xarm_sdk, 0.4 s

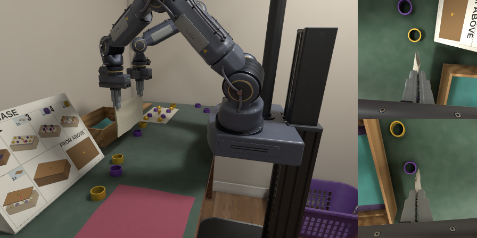R 530 -97 222, 0 1 -100, -100 1 0, 2. L 530 128 221, -1 0 -100, 100 0 -1, 2. Base. Camera 75 925 464, 23 -92 -32, -97 -25 2
right.set_servo_cartesian([529.7, -96.5, 221.6, -180.0, 0.3, -90.3])
right.set_gripper_position(14)
left.set_servo_cartesian([530.1, 127.8, 221.1, -179.5, 0.1, 90.2])
left.set_gripper_position(14)
base.move(0.0, 0.0, 0.0)

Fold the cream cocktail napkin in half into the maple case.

right.set_servo_cartesian([529.6, -98.0, 221.6, -180.0, 0.3, -90.3])
right.set_gripper_position(4)
left.set_servo_cartesian([530.1, 126.7, 221.3, -179.5, 0.0, 90.2])
left.set_gripper_position(0)
base.move(86.5, -64.8, -0.1)
